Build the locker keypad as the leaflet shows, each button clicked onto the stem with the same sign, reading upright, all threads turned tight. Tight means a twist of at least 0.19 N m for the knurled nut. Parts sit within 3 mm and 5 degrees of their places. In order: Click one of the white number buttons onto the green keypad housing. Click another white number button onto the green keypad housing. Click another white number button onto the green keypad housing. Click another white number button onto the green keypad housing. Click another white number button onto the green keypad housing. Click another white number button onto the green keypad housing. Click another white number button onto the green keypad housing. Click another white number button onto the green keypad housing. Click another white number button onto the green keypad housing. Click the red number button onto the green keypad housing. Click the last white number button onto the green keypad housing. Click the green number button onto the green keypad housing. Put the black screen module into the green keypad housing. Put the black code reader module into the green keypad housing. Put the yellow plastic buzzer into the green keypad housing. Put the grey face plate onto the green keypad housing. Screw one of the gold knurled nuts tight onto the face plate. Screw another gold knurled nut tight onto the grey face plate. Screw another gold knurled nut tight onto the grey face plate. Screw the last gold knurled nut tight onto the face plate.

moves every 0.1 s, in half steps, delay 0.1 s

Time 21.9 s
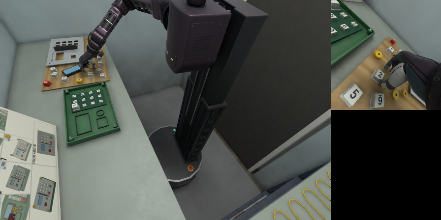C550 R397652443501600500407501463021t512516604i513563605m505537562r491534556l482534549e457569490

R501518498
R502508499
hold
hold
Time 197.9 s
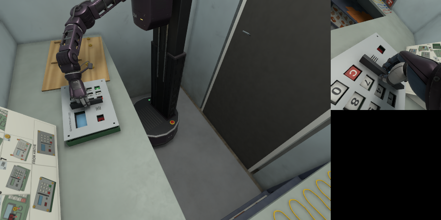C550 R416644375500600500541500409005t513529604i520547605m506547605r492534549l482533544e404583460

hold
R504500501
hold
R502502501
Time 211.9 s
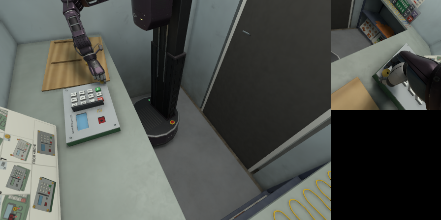C550 R421650426501600508563505422011t512524604i513559606m505536557r492534550l482534545e380577495

R467498472489500513500t500496500
R461498465488500516500
R483498447481502505500e504502486
R517500443476502490500i498489499e510516483
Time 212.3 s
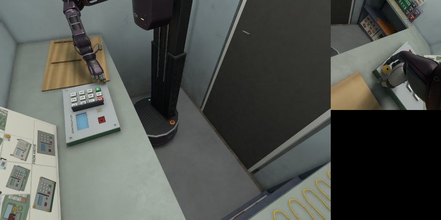C550 R418650423494600502563506423022t512519604i515570606m505536557r492534550l482534545e380577494

R542500472487500483500i499494499m500500501r500500501l500500501e509520489
R542498509502500485500i499498500m500500503r500500502
R543498528510500485500t501500500m500500504r500500503l500500502
R542498532512500484500t507502500r500500502
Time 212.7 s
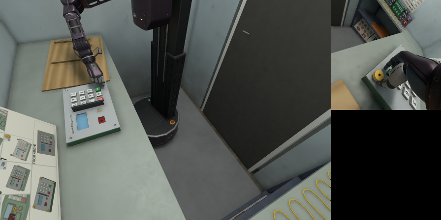C550 R422650418502600495563495422021t505515604i513560605m505536558r492534551l482534546e381580492

R516498543517500495500t510507500r500500502
R480498549522500511500t508509500l500500501
R461500525513500517500t501503500m500500501l500499502
R462500492499500517500t499500500r500500501
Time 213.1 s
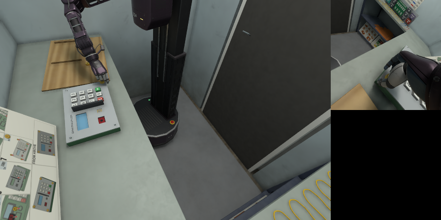C550 R423650426502600507562504422016t514519604i513560605m505536561r492534554l482534548e380577495

R465500472490498517500m500500501r500500501l500500501e499488490
R462498467488500518500t499499500m500500501e499486490
R482500451483502505500l501500501
R519502447478502487500i499490499
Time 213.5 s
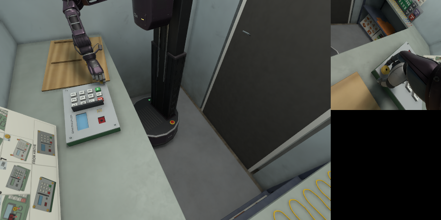C550 R416650422492600501563506422020t513519604i513567606m505536562r492534555l482533549e380576493

R542502474486500481500
R542500509502500485500i500499500r500500501
R543498528510500485500
R543498529512498484500t506503500
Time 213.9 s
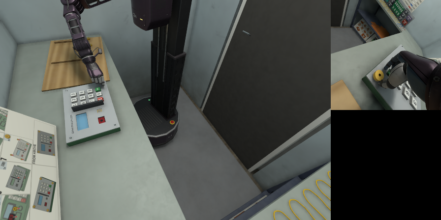C550 R422650418502600496562495422021t506514604i513560605m505536562r492534555l483533550e381580493

R516498543518498497500t509508500
R478498550522500513500t507510500e489470511
R459500526513500517500t501503500e490468507
R462500492498500515500t499500500
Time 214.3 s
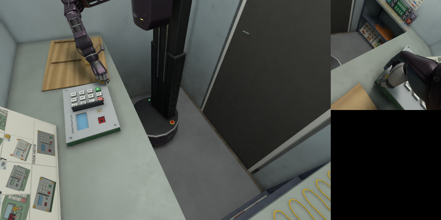C550 R423650427502600507563504422015t515520605i513560605m505536562r492534556l483533550e380577494

R465500472490500515500t498498500
R462498467486500518500
R482500451481502505500i498495499
R519502447478500489500i499490499
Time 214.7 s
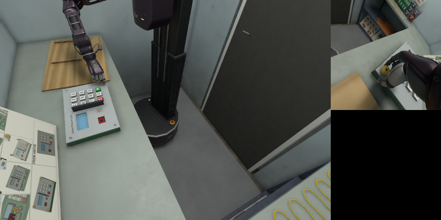C550 R417650422492600500563505422020t513519605i513567606m505536562r492534556l483533550e380576493

R541500474489500482500
R542498509502500485500i500499500
R543498528510500485500i500501500
R543500529512500484500t506503500
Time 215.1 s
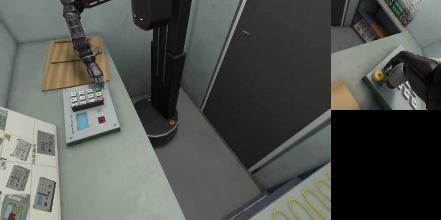C550 R422650418502600495563495422021t506514604i513559605m505536562r492534556l483533550e381580493

R516500541517500495500t509508500e494486508
R478500550522500511500t507510499
R459498526513500517500t501503500
R462500492499500517500t499500500
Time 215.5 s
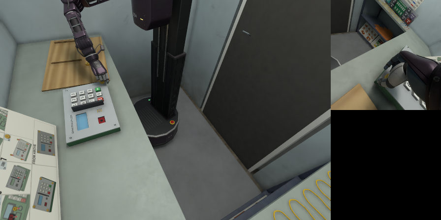C550 R422650426502600507563504422016t515520604i513560605m505536562r492534556l483533550e380576494

R465500472490498517500t498498500
R462498467486500518500
R482500451481502505500i497495499
R519502447478502487500i498489499
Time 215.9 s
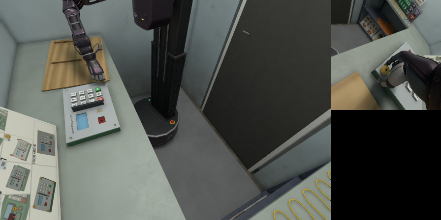C550 R416650422492600501563505422020t513519604i513567606m505536562r492534556l483533550e380576493

R541500474489500482500
R542498509502500485500i500499500
R543498528510500485500
R543500529512500484500e499502504
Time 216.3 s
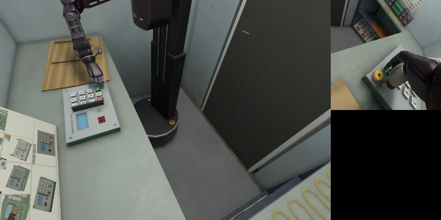C550 R422650418502600495562495422021t506514604i512559605m505536562r492534556l483533550e381580493

R516500541518500497500t508508500e493484506
R478500550522498513500t506509500e489470511
R462500527513498517500t502503500e491476511
R462500492498500515500t499500500e498486499
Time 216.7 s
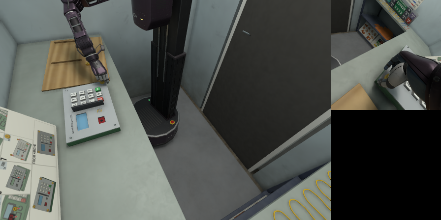C550 R422650426502600507563504422016t514520604i512560605m505536562r492534556l483533550e380576494

R465498472490500515500
R461496465486500516500
R480500450481502505500
R516504444478502489500i499490499
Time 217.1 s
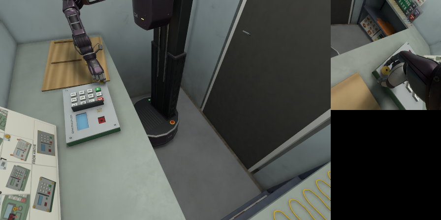C550 R417650422493600501563505423020t513519604i513567606m505536562r492534556l483533550e380576493

R540502472489500482500
R544498509502500485500i500499500
R543498528510500485500
R547498526510500483500t506502500
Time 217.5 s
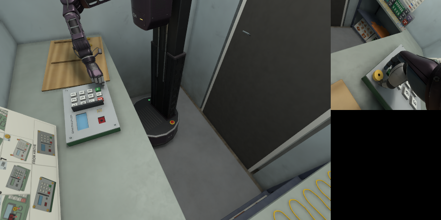C550 R421650417501600495563495422019t507517604i513559605m505536562r492534556l483533550e382579492

R538498516506500486500t510507500
R522498504t509510500
Rt502504500
R502500499t499501500
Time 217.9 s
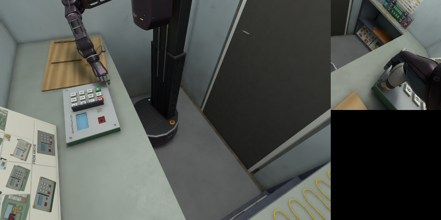C550 R428650421510600499562493422016t515519604i513560605m505536562r492534556l483533550e382581492

Rt498499500
R490500515506500507500t498499500e494484502
R470500542517498516500e488468510
R457498539518498520500e488464510
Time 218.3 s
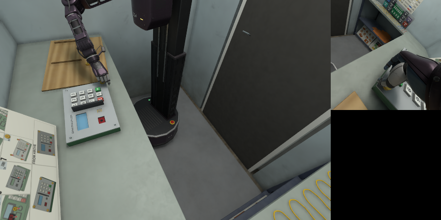C550 R427650422509600500562495422016t513519604i513560605m505536562r492534556l483533550e381580493

R461498509505500517500e494476502
R467500478492500515500
R462500469488500518500
R467500457485500513500
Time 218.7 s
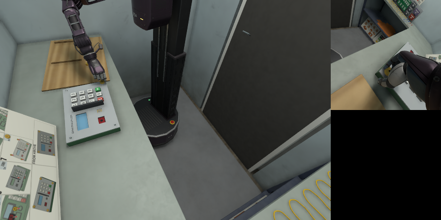C550 R420650425497600504563505423018t513519604i515563606m505536562r492534556l483533550e380575493

R497502443478502496500i497492499
R531502456481500484500i499491499
R543500492495500483500i500498500
R543498521508500485500
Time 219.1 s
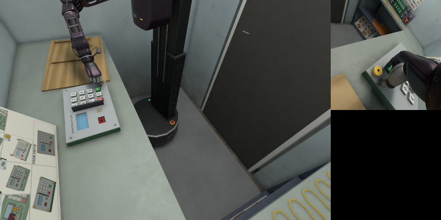C550 R420650416499600493563495422017t512518604i512559605m505536562r492534556l483533550e382579491

R547498528512500482500t503501500i500501500
R531498535514500490500t508505500
R497500551522500504500t510510500e490474509
R466500543519500517500e488464510
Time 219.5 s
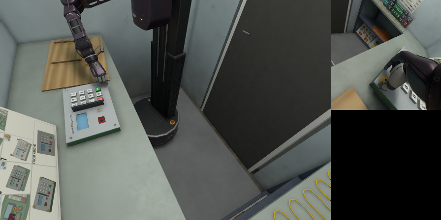C550 R425650422507600501562497422019t512516605i512560605m505536562r492534556l483533550e381578493

R463500508505500517500t500501500
R465500479492500515500
R461500471488500518500
R468500459485500513500i499499500
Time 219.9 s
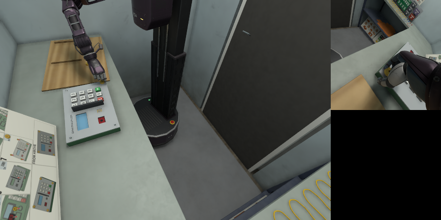C550 R420650425497600504563505422019t513519604i515565606m505536562r492534556l483533550e380575493

R501502446478500496500i498490499
R534502457481500483500i499491499
R543498492495500483500i500498500
R541498520508500485500
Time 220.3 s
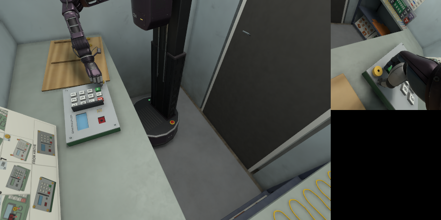C550 R420650416500600493563495422017t512518604i512559605m505536562r492534556l483533550e381579491

R545498529512500484500i500501500
R532498535516500489500t508506500e497496505
R497500551522500504500t509510500e490472509
R468500540519500516500t503506500e488466510
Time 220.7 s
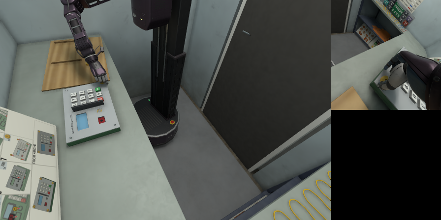C550 R426650423507600502562497422019t512517605i512560605m505536562r492534556l483533550e381577493

R461500509503500518500t500501500
R465500479492500517500t498499500
R461500471488498518500
R468498459485500513500i498498500
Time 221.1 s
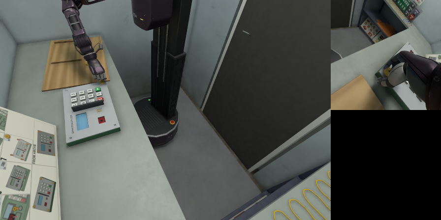C550 R420650425496600504563505422019t513519605i515565606m505536562r492534556l483533550e380575493

R500502446478502496500i499491499
R534502457481500484500i500491499
R543500492497500482500i500498500
R543498519508500485500
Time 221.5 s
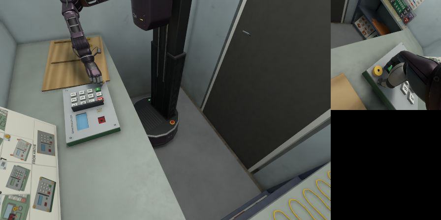C550 R420650416499600493563495422017t512518605i513559605m505536562r492534556l483533550e381579491

R545498527512500482500i500501500
R532498533514500490500t508505500e497494505
R496498545520500505500t510510500e491472507
R468500536517500516500t505507499e490470509
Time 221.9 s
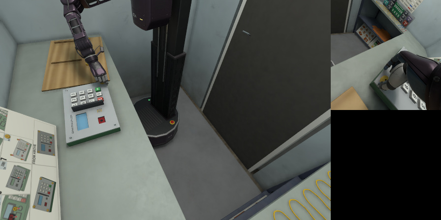C550 R426650422507600501562497422019t512516605i513560605m505536562r492534556l483533550e381577492

R463500508502500516500t500501500e493480506
R469502484492500515500e499494498
R464500475490500515500
R473500464488500510500t499499500
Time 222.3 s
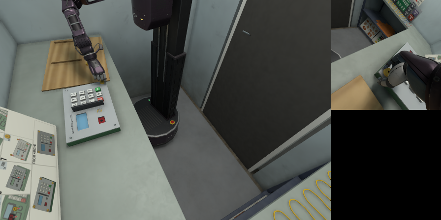C550 R420650424497600503563504422019t513519604i514565606m505536562r492534556l483533550e380575493

R501500452482500497500i498492500
R531500462484500486500i499492499
R538500494496500487500i500498500
R536500519507500488500
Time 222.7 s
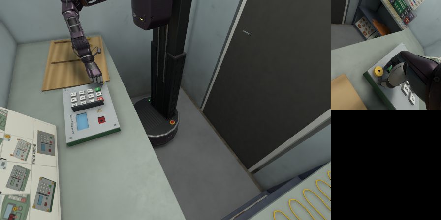C550 R420650417500600494562495422017t512518604i512559605m505536562r492534556l483533550e381578491

R540500524510500485500i500501500
R530498533514500490500t509503501i500501500
R501498549519500503500t515505501e491478511
R476498540516500514500t515509500
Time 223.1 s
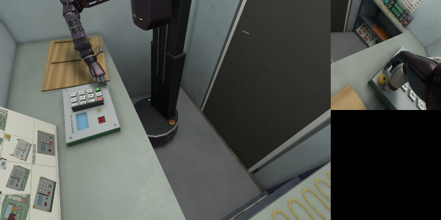C550 R425650422507600501563497422021t508515605i513560605m505536562r492534556l483533550e381577493

R467500507504500515500t503503500
R469502479494500514500t498500500
R465500472490500515500
R475500478493502510500
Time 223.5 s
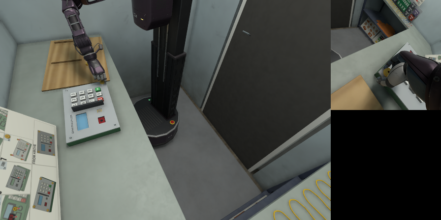C550 R420650424497600504563505422018t514520605i515565606m505536562r492534556l483533550e380575492

R502502485495502495500i498492499
R528502494496500487500i499490499
Ri500493499
R515498500i500495499
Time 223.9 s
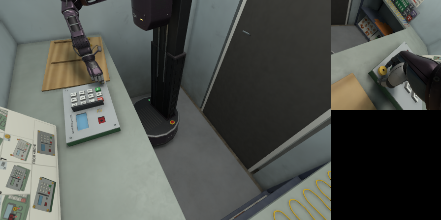C550 R420650421500600500563500422017t513519604i512560605m505536562r492534556l483533550e381576492

Ri500499500
hold
Ri500502501
hold
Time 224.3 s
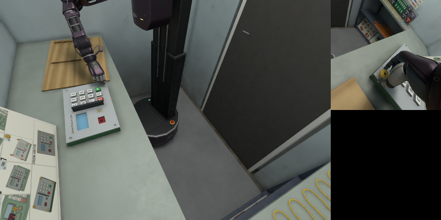C550 R421650421500600500563500422016t513519604i512559605m505536562r492534556l483533550e381577492

hold
R502500499
hold
R500500500
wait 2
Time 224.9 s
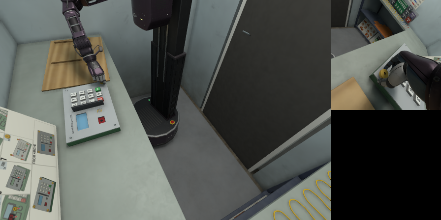C550 R421650422500600500563500422017t513519604i512560606m505536562r492534556l483533550e381577492

hold
Rt499505500i500493500
hold
Rt500505500i501493500
Rt500504500i500498499
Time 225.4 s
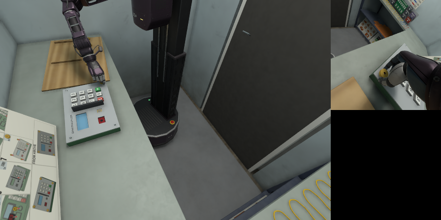C550 R421650421500600500563500422011t512523605i512557606m505536562r492534556l483533550e381577492

R502500499t501500500i501495499
Rt502517494i504478492m500500499r500500499l500500499
Rt504533484i507463481m500500497r500500497l500500498
Rt506542474i509456469
R502498501502508499500m500500497l500500498
R502498501502520499500m500500497r499500498l500500498
